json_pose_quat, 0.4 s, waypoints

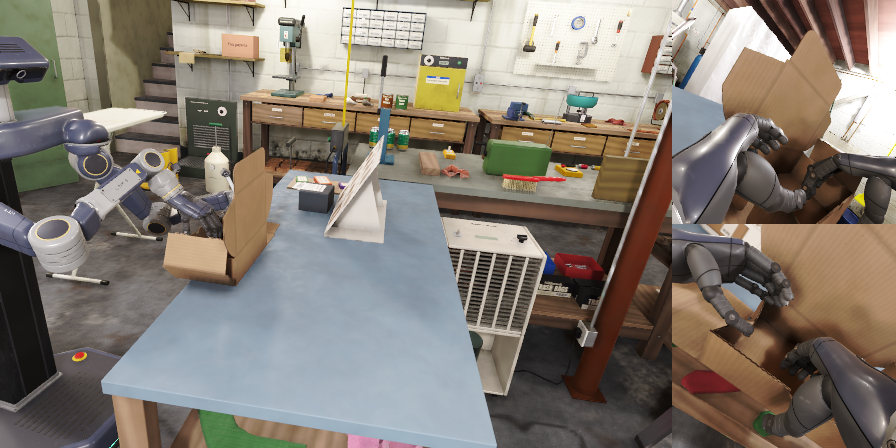R 500 134 55, 6 5 -100, 98 20 7, 62, tips 15 7 125, 21 85 126, 4 84 125, -12 84 121, -27 86 109. L 547 224 98, 1 -99 -14, -92 5 -40, 63, tips 16 -8 125, 21 -86 125, 4 -86 125, -12 -87 122, -27 -88 109. Base. Camera 1120 -826 575, -23 90 -38, 96 27 7
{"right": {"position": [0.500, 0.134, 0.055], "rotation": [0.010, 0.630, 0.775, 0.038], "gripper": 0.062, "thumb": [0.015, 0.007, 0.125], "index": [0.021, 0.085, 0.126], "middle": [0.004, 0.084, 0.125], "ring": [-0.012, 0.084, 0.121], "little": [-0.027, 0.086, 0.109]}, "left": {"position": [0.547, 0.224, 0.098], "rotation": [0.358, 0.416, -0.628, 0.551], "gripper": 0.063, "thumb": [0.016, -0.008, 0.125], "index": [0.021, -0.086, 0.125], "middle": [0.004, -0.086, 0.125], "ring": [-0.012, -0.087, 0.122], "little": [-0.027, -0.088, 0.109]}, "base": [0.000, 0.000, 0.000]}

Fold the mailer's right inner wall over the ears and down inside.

{"right": {"position": [0.503, 0.068, 0.102], "rotation": [0.017, 0.534, 0.837, 0.121], "gripper": 0.040, "thumb": [0.015, 0.020, 0.125], "index": [0.021, 0.075, 0.126], "middle": [0.004, 0.074, 0.125], "ring": [-0.012, 0.074, 0.121], "little": [-0.027, 0.076, 0.109]}, "left": {"position": [0.548, 0.221, 0.085], "rotation": [0.369, 0.420, -0.624, 0.546], "gripper": 0.048, "thumb": [0.015, -0.018, 0.124], "index": [0.020, -0.080, 0.125], "middle": [0.004, -0.083, 0.125], "ring": [-0.012, -0.086, 0.122], "little": [-0.027, -0.089, 0.109]}}
